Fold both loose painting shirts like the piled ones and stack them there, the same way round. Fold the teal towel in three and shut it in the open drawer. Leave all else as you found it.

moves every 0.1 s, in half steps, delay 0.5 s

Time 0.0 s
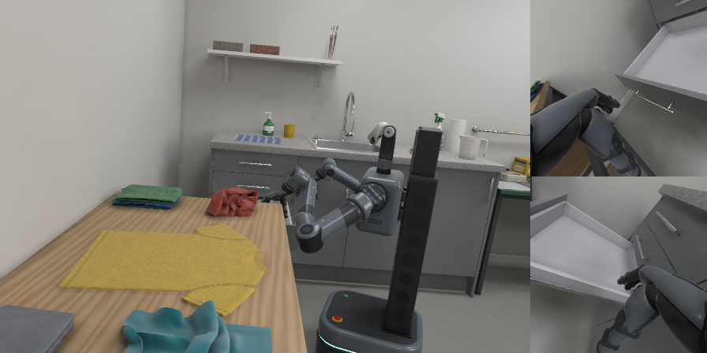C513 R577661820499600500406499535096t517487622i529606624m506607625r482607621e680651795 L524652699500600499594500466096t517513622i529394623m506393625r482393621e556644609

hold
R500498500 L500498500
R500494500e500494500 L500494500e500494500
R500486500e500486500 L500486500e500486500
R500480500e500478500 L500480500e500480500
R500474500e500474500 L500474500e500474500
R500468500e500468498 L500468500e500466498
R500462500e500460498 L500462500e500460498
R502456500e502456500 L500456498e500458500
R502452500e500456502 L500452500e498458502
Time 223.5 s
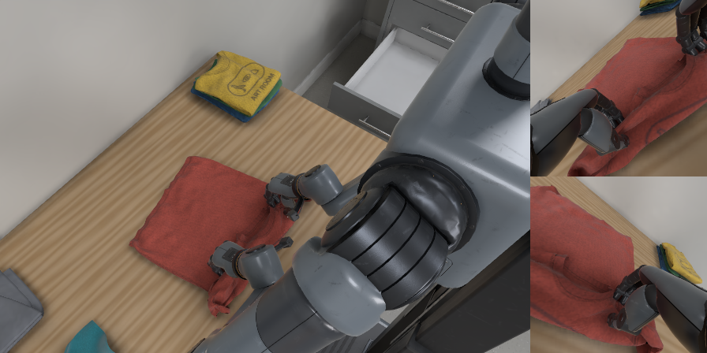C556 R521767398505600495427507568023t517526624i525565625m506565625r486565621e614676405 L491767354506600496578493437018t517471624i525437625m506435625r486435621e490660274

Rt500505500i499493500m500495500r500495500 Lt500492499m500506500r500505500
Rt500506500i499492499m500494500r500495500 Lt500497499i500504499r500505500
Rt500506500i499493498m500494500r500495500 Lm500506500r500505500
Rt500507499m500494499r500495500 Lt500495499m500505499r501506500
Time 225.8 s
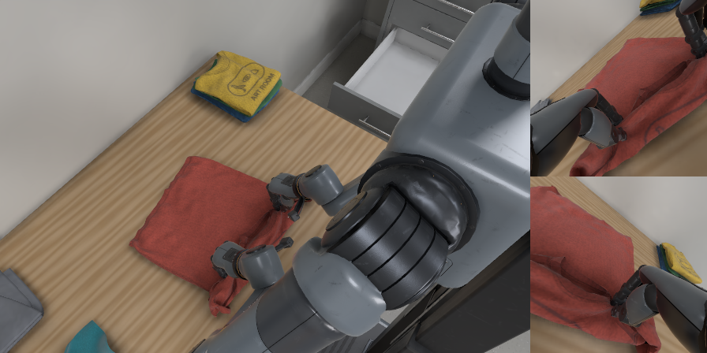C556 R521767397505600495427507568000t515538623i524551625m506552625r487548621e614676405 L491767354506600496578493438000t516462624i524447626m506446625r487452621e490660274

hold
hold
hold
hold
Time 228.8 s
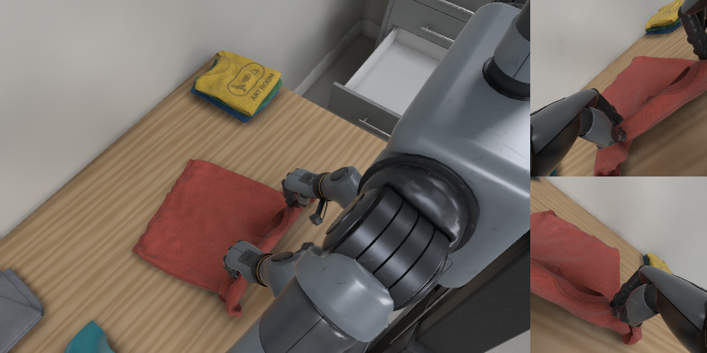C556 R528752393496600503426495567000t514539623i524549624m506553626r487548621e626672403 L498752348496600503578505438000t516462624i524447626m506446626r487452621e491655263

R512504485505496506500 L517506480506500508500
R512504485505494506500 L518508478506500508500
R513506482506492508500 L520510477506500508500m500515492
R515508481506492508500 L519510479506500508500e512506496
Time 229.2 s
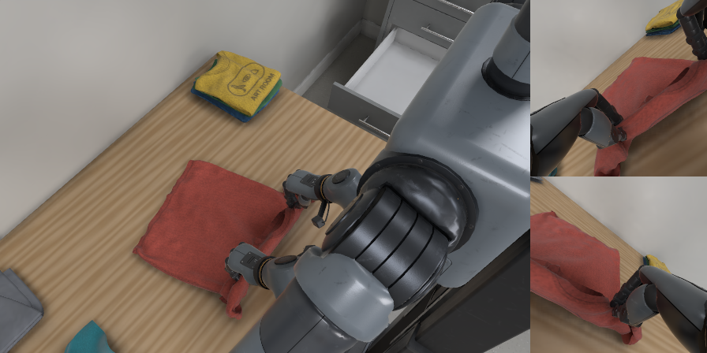C556 R528752392494600505425493566000t514539623i524549624m506553626r487548621e627672404 L499752347494600505578508438000t516462624i524447626m506446626r487452621e492655262

R515510481506494508500 L518512478506498508500e511508499
R514510479506494508500 L516512478506498508500
R512512480505492509500 L516516478505498506500
R513518482504492507500 L517518480505496506500
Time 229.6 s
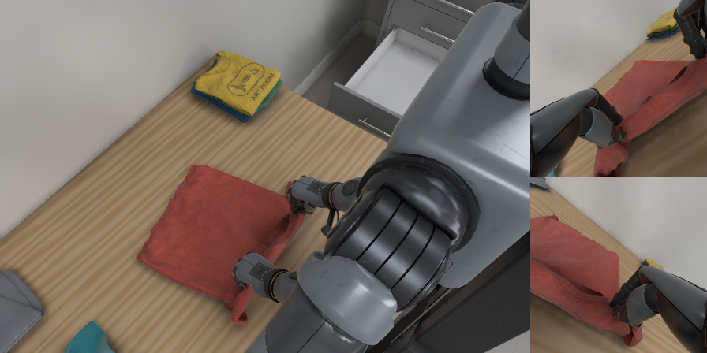C556 R531753388489599509423486562000t514539623i524549624m506553626r487548621e628671404 L503754343488599509577515438000t516462624i524446626m506446626r487452621e495656260

R514522484505492506500 L516520483505494506500
R512524485505492506500 L514522484503494505500
R511526486504492507500 L511522486503496505500
R512526487503494505500 L511522486502498504500
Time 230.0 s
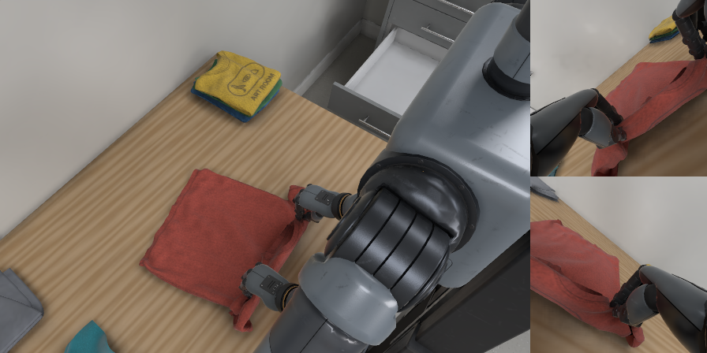C556 R534755384483598513421479558000t514539623i524549624m506553626r487548621e630671403 L506756338482597514577523440000t516462624i524446626m506446626r487452621e498658259

R510522488502494504500 L510520488504496503500
R508518489502494504500 L507516492504496503500
R504512496 L504510496
hold
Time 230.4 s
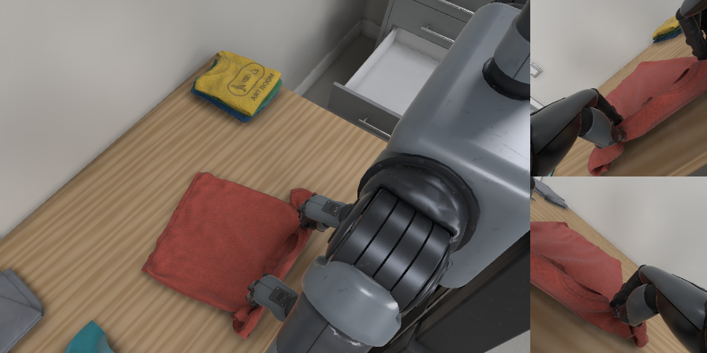C556 R537760380477596515419473552000t514539623i524549624m506553626r487548621e629671404 L510761335477596516578528444000t516462624i524446626m506446626r487452621e503661259

hold
hold
hold
hold
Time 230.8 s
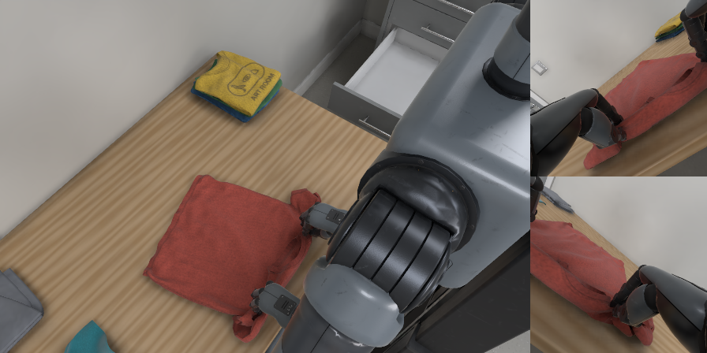C556 R539765378474595516418469548000t514539623i524549624m506553626r487548621e627672403 L511765333475595518578531446000t516462624i524446626m506446626r487452621e506664261

hold
Rt508536481i498479489m500487493r500501500 Lt507460479i498525488m500513493r500498500
Rt505517492i500495497m500499497r499509501 Lt504480491i500506497m500501497r499489501
Rt503491500i502517501m500517500r498519501 Lt501508499i501487500m500487499r498480501
Rt503479501i502523501m500520499r498521500 Lt501521500i502481500m500484499r498478500
Rt503475502i502524500m500519499r499514499 Lt501524500i502479499m500483499r499486499
Rt501485501i501514499m500509499r499510499 Lt500515500i501488498m500489500r499491499
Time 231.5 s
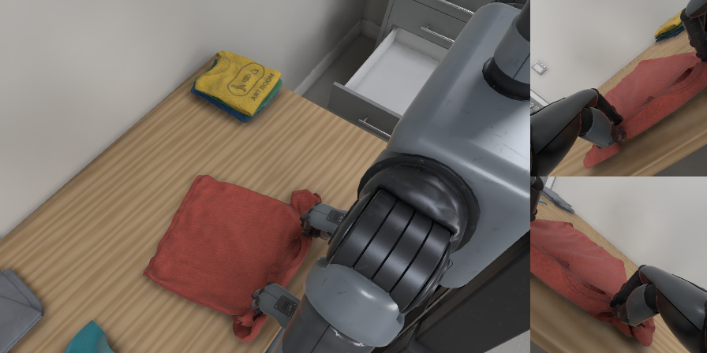C556 R539765378474595516418469548000t514539623i524549624m506553626r487548621e626672403 L511765333475595518578531446000t516462624i524446626m506446626r487452621e507664261

Rt500495500i500505499m500503500 Lt500504500i500496499m500495500
Lm500499500
Rt500501500i500499500 Li500501500
Li500501500
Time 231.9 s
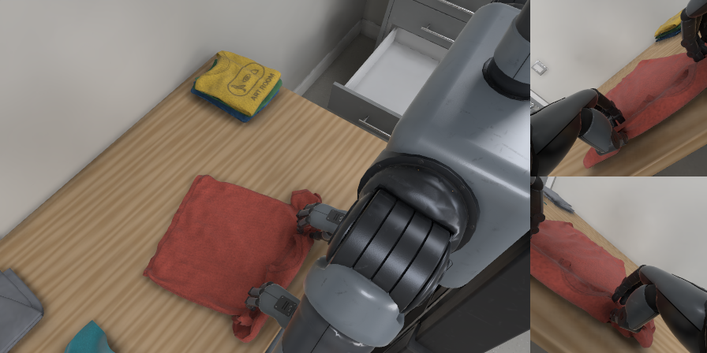C556 R539765378474595516418469548025t516527623i525567625m506570625r486568622e626672403 L511765332475595518578531446025t517473624i525432626m506432625r485431622e507664261

hold
hold
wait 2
R500496500 L500496500499502498500
R498488501497498495500 L498490501496504497500
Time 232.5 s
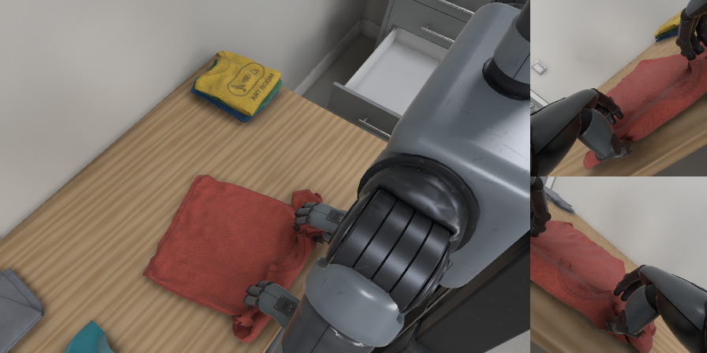C556 R539765378474595516418469548040t517519624i526575624m506576625r485575621e626672403 L511765333475595518578531446041t517482624i526425625m506425624r485425621e507664261

R499482503495494491500 L498484501495504494500
R498480501495494491500 L497480504494506492500
R496480502495494491500 L496480504494508492500
R496480502495492489500 L496482506493508490500
R497482504494492488500 L496484506493508490500
R497486504494492488500 L496486506491508491500
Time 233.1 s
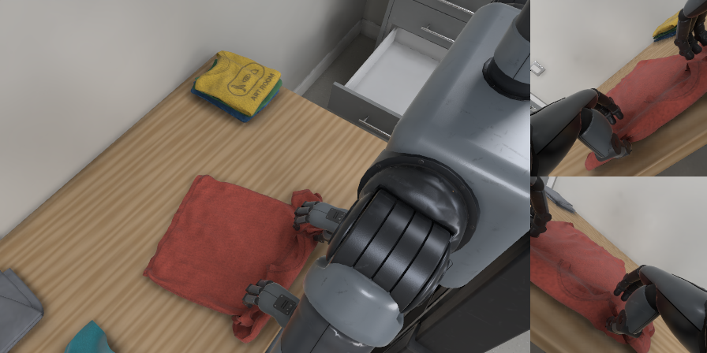C556 R539763378476596514417472547040t517519624i526575624m506576625r485575621e627672404 L511764333477596516578529444041t517482624i526425625m506425624r485425621e506663260

R495490503494492488500 L496490511490508489500e475484504
R491494505493492486500 L496492513489510488500
R488498506494490483500 L495496516487512488500
R485498505495490482500 L491498518487512488500
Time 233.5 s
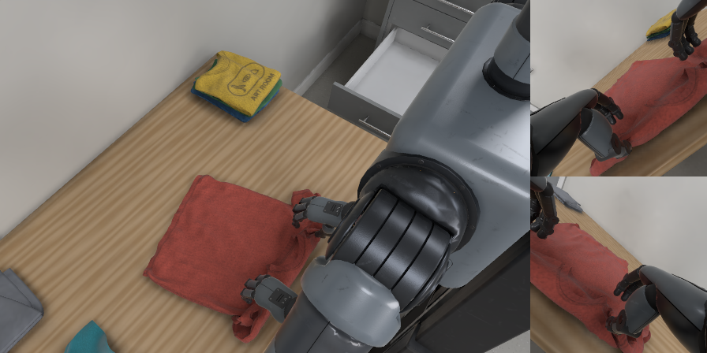C556 R538759378482598509412480543040t517519624i526575624m506576625r485575621e630670406 L511760333484598512576520439041t517482624i526425625m506425624r485425621e501659258

R482496505495490482500 L489496523487514487500
R479496504493488481500e467506528 L488496526485514488500
R476498505493488481500 L489498528485514488500
R475500508494488479500 L491498531485514488500
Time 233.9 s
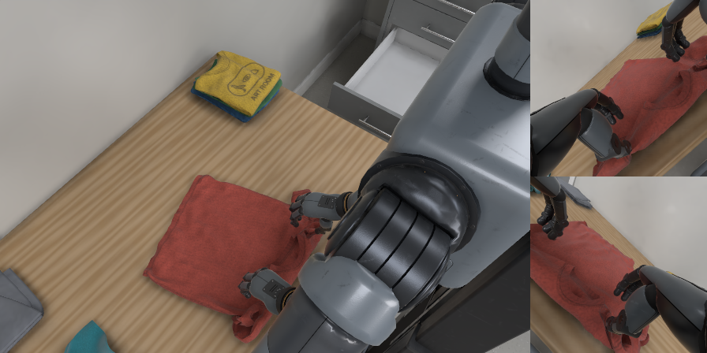C556 R537757379492600503408491539040t517519624i526575624m506576625r485575621e631668409 L510758335493600506573509432041t517482624i526425625m506425624r485425621e496655258

R476498505492488479500 L488498530485514488500
R477500503494488483500 L491500527487514487500
R479506502495490487500 L492506524488510490500
R479514502497492490500 L494514523493506495500
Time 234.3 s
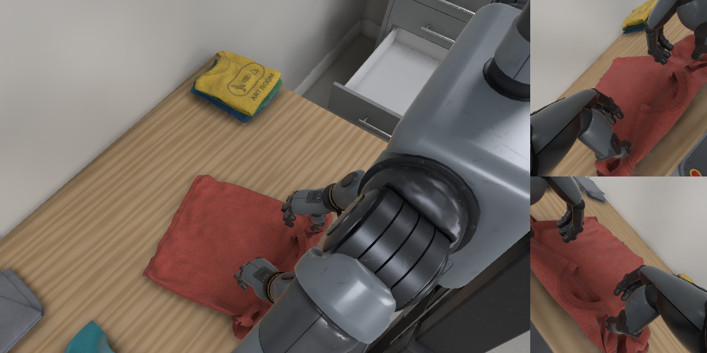C556 R533757380505600499405505530040t517519624i526575624m506576625r485575621e626669413 L508757340503600495566494425041t517482624i526425625m506425624r485425621e491653261

R478522500498492492500 L494520523494504496500
R478528500499494494500 L495526521496504497500e495510534
R485526501500494496500 L499524516496502497500
R495518498 L504516507497502499500
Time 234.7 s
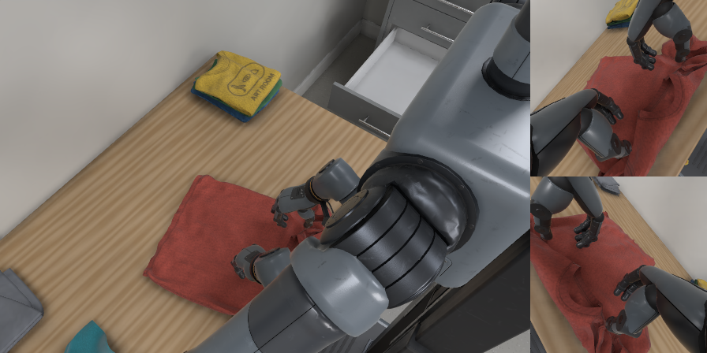C556 R529757381519598496404519521040t517519624i526575624m506576625r485575621e617670418 L506757346511598484557480420041t517482624i526425625m506425624r485425621e485652268

R508510494500498500500 L513510498
R525506487 L523504488500500500500
R532502484500500500500 L529502483
R531500482e518496500 L531500482
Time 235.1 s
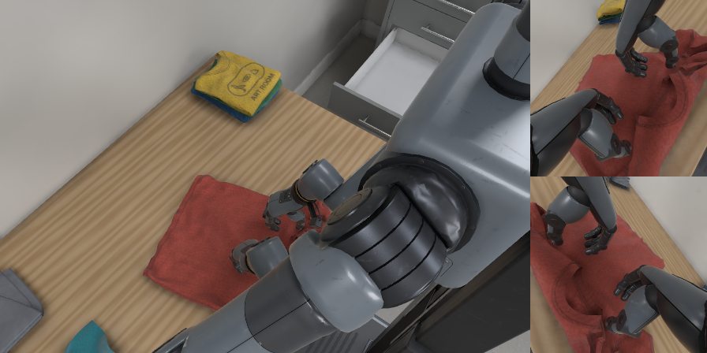C556 R524762381525597496405525516040t517519624i526575624m506576625r485575621e609672419 L505762350513597480554476419041t517482624i526425625m506425624r485425621e483654275

R531500482 L532500484
R531502482 L533500481
R535502480 L533500481
R536500478 L535500480
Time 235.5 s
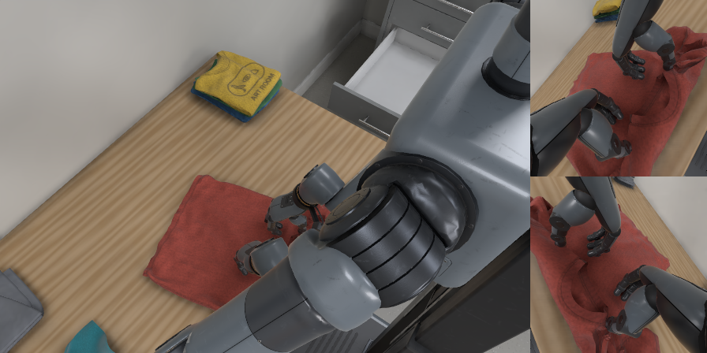C556 R527764379525597496404526514040t517519624i526575624m506576625r485575621e609672418 L508764350514597478553474419041t517482624i526425625m506425624r485425621e484656276

R536498478 L535500480e508506494
R535500480 L535500480
R531500482 L530500485
R528500484 L528500484
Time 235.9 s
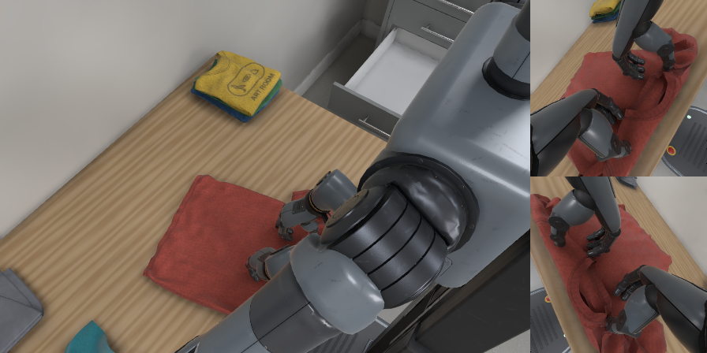C556 R534764375526597496404526514040t517519624i526575624m506576625r485575621e613672417 L516764346514597479553474419041t517482624i526425625m506425624r485425621e487657274

R526500485 L524500486
R523500488 L521500487
R521500492 L518500491
R515500495 L514500493
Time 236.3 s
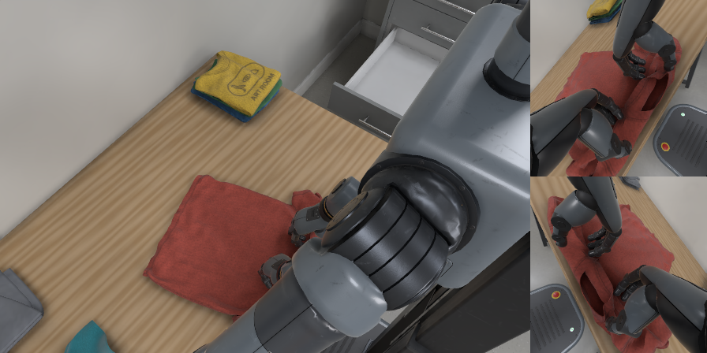C556 R542764371526597496404526514040t517519624i526575624m506576625r485575621e619671415 L523764342514597479553474419041t517482624i526425625m506425624r485425621e489659271

R511498499500498500500 L510498493500502500500
R509494500499496503500 L505492493503506501500
R510488502500494504500 L501488493503508501500
R510480502502492504500 L501482493503506501500
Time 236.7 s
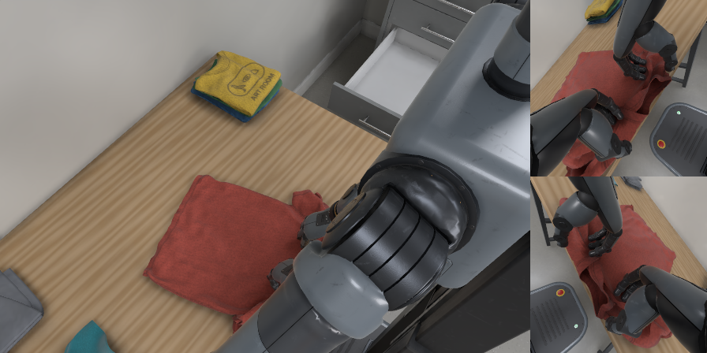C556 R547764368526597496404526514040t517519624i526575624m506576625r485575621e623670413 L528764339514597479553475419041t517482624i526425625m506425624r485425621e492660269

R509476504501492502500e507486523 L498476492504506503500e487484493
R507474505499492503500 L497474490504506503500
R506474508499494503500 L495476491503506501500
R507474505501494502500 L495478491503506501500
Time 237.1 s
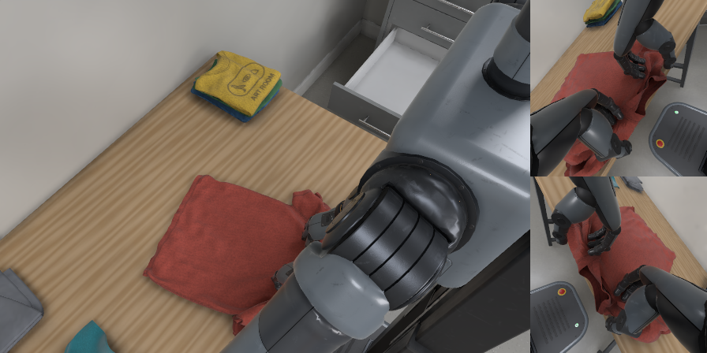C556 R549763368524597496404525512040t517519624i526575624m506576625r485575621e626669414 L530763337513597479551475418041t517482624i526425625m506425624r485425621e493659268

R504480504501496502500 L497482495501506502500
hold
R500498500 L500498500
hold
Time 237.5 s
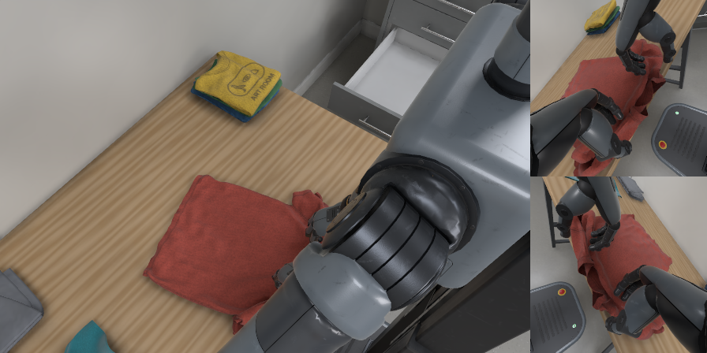C556 R551758369522598498403522507040t517519624i526575624m506576625r485575621e628666418 L530758336510598481547478415041t517482624i526425625m506425624r485425621e490656266

hold
hold
R501488511499494503500 L489486496503504501500
R500474522499490503500 L478474496504510500500
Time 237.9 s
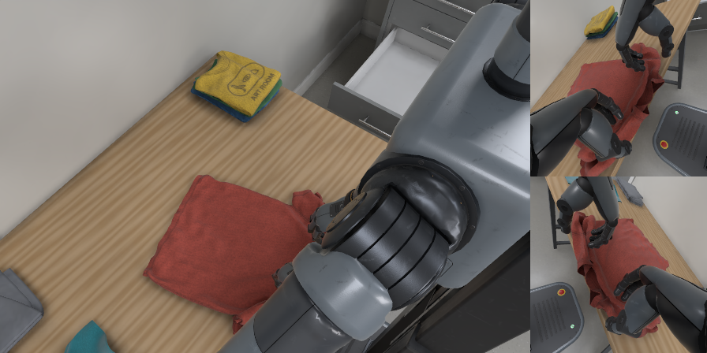C556 R552754370521598499402521505040t517519624i526575624m506576625r485575621e630664420 L529755335509598481545479413041t517482624i526425625m506425624r485425621e489653264

R498468532499486503500 L470468495504514500500
R497466535499484503500 L469466496503516501500
R497462538500484504500 L464462496503516501500e470450490
R495458538500484504500 L462458495504518500500e470444488
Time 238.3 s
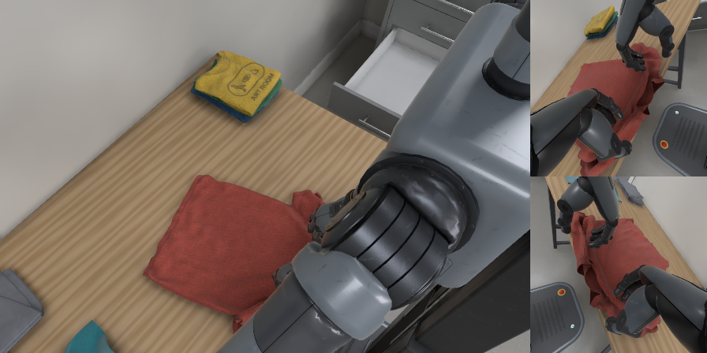C556 R552754370521598499402521504040t517519624i526575624m506576625r485575621e630664420 L529755335509598481545479413041t517482624i526425625m506425624r485425621e489653264

R494456541500482504500 L460456496505520502500e474442484
R494454546498480505500 L455454496505520502500e478438484
R491452549498480505500 L453452497504522500500
R488452551498480505500 L452452497504522500500
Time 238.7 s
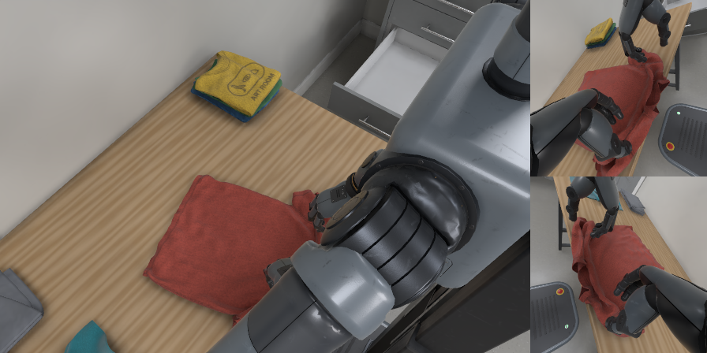C556 R552747377518598501402518493040t517519624i526575624m506576625r485575621e631658428 L522747334507598483535482408041t517482624i526425625m506425624r485425621e484646260

R486450552498478505500 L448452499505522502500
R486450552497478504500 L446452500507524501500
R484452553499478503500 L443452502507522501500
R481452552498480505500e476424537 L442454505504520500500
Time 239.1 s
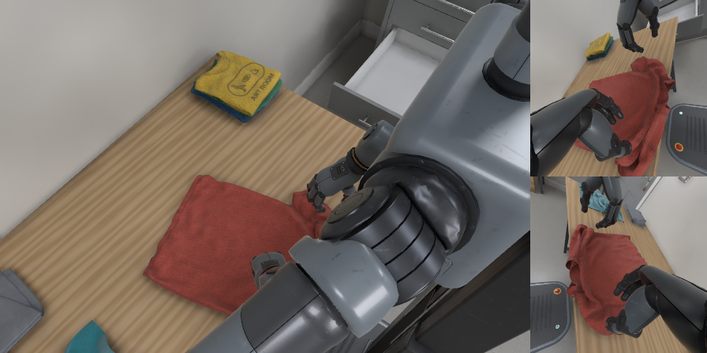C556 R550737386513599502403514479040t517519624i526575624m506576625r485575621e631648438 L513737332503599486521486403041t517482624i526425625m506425624r485425621e479633257

R480454553497482504500 L445454506504520500500
R479454556497482504500 L443454506504518500500
R477456552497484504500 L443458506504516498500
R477458552496484502500 L444460508504516498500
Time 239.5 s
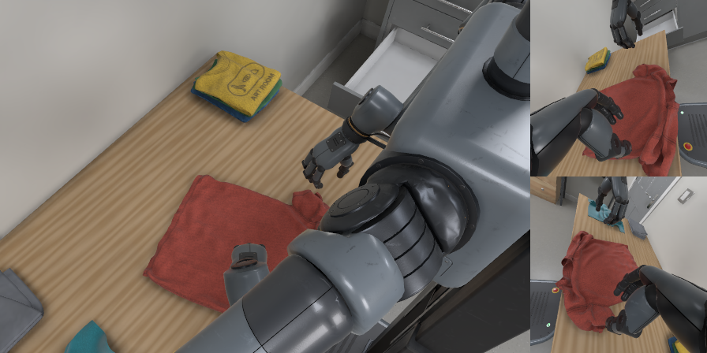C556 R546726398509600503407510463040t517519624i526575624m506576625r485575621e628633449 L501727332500600491504491401041t517482624i526425625m506425624r485425621e476618253

R476460550496484502500 L445460507504516500500
R474462547498484501500 L446464509503514501500
R475466544498486501500 L449466510502514499500
R476468541498486501500 L450468512502514499500e495480512
